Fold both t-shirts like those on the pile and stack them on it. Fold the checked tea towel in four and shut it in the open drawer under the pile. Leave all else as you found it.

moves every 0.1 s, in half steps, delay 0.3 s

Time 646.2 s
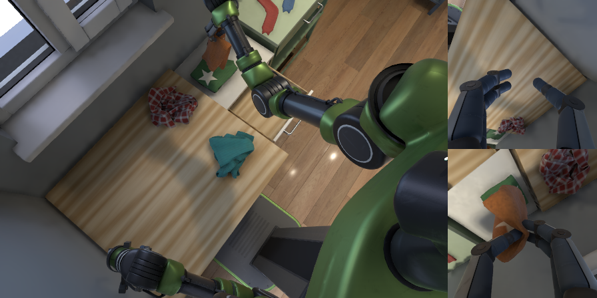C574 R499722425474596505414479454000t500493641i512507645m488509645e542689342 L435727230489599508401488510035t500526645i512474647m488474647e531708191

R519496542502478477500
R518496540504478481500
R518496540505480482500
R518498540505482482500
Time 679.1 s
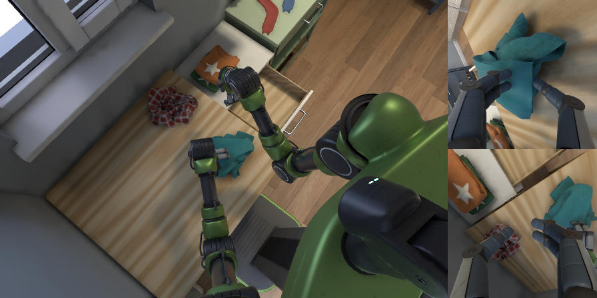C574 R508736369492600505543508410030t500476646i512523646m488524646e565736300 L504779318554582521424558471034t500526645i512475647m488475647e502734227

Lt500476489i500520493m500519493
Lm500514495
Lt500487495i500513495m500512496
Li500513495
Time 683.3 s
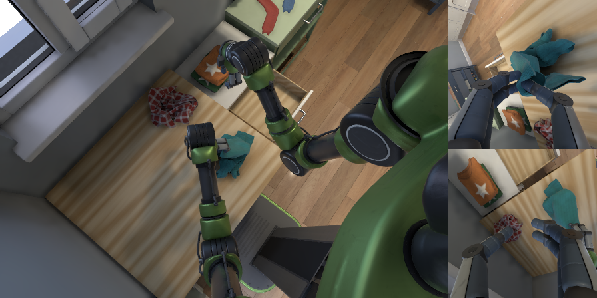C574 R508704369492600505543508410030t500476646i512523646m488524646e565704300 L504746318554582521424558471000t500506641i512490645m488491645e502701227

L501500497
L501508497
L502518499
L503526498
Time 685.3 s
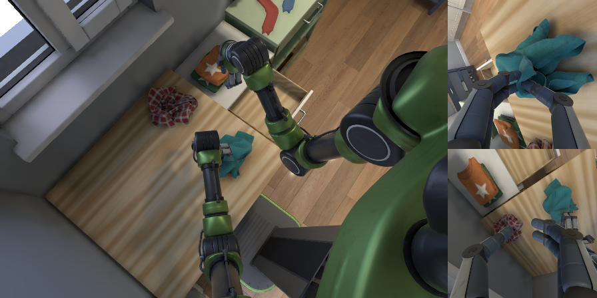C574 R508704369492600505543508410030t500476646i512523646m488524646e565704300 L508767320554582521424558471000t500506641i512490645m488491645e503701228

L508502502
L513506506
L517510508
L517510508
L517510508
L515508509
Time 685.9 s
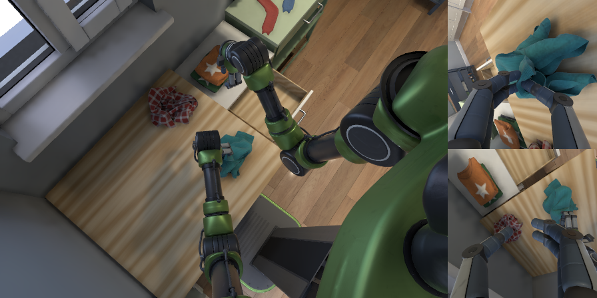C574 R508704369492600505543508410030t500476646i512523646m488524646e565704300 L509768321554582521424558471000t500506641i512490645m488491645e503701229

L511506507t500492496i500509495m500509496
Lt500508501i500495499m500495500
Lt500519504i500486501m500485502
Lt500521505i500484502m500483502
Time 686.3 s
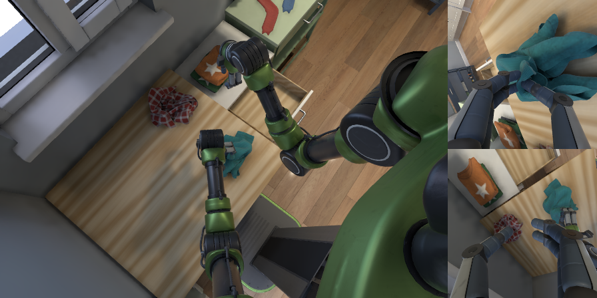C574 R508704369492600505543508410030t500476646i512523646m488524646e565704300 L512770323554582521424557471000t500506641i512490645m488491645e504700231

hold
Lt500507501i500494501m500494501
Lt500501500m500498500
hold
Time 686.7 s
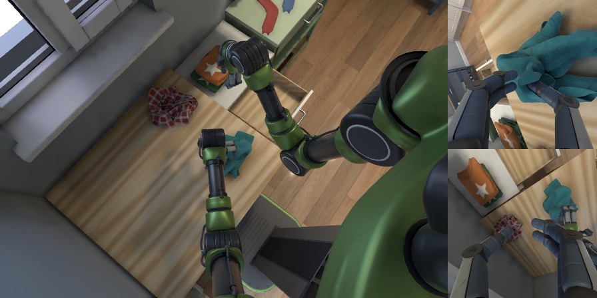C574 R508704369492600505543508410030t500476646i512523646m488524646e565704300 L513771323554582521424557471016t500516644i512484645m488484646e504700232

hold
L490480495
L479462489
L470446486
L465444482498500501500
L464452480497498507500
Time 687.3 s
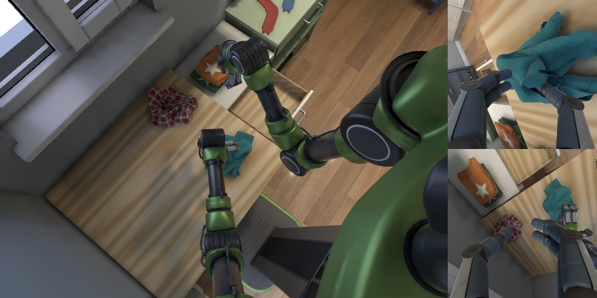C574 R508704369492600505543508410030t500476646i512523646m488524646e565704300 L512770323554582521424557471035t500527646i512475647m488474647e504700232

L463462478492496514500
L463470478491496520500
L463472478489494524500
L465476477488494526500
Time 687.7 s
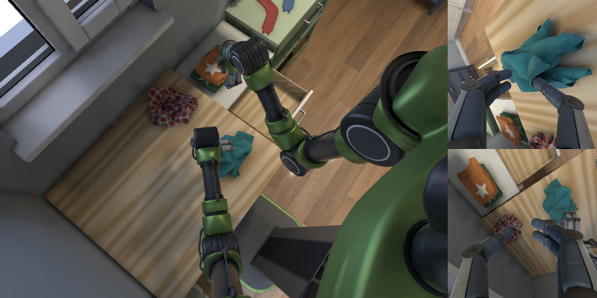C574 R508704369492600505543508410030t500476646i512523646m488524646e565704300 L506761321553583521423556470035t500527646i512475647m488474647e503701229

L466478476488494526500
L469484477490494525500
L472488478490494522500
L476492480491496520500
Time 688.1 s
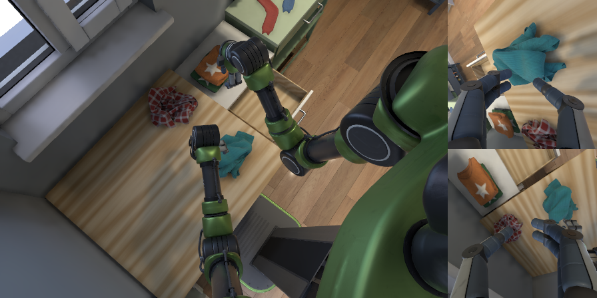C574 R508704369492600505543508410030t500476646i512523646m488524646e565704300 L499756317540590517418544464035t500527646i512475647m488474647e503701228

L478494481492496517500
L487496487
L495498492497498507500
hold
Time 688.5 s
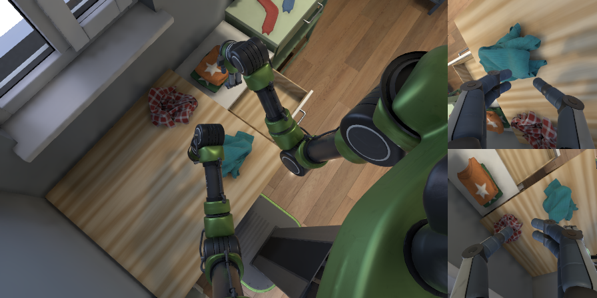C574 R508704369492600505543508410030t500476646i512523646m488524646e565704300 L494754313527596512414530459035t500527646i512475647m488474647e504701228

hold
hold
L498504497499498503500t500497499i500502499m500502499
L497510495498496504500t500493498i500505499m500505499
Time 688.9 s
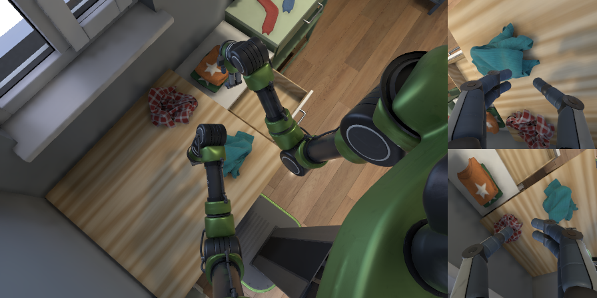C574 R508704369492600505543508410030t500476646i512523646m488524646e565704300 L492754312522597510413524457035t500527646i512475647m488474647e504701228

L496516493497494507500t500497499i500502499m500502499
L496520490495494508500t500494498i500505499m500505499
L496524490494494509500t500502501i500499501m500500501
L495526492495492510500i500499501
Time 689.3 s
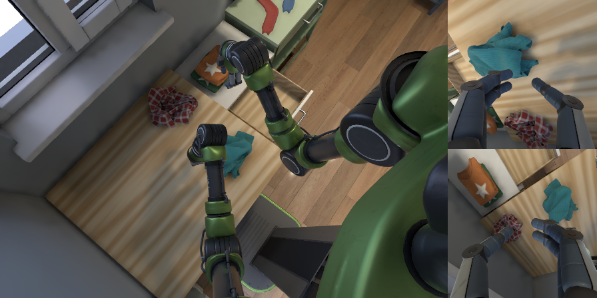C574 R508704369492600505543508410030t500476646i512523646m488524646e565704300 L491755312520598510413522456029t500523645i512477646m488476646e504701228

L496530493495492510500
L497534495495490510500
L500538496495490510500
L500540496493490511500
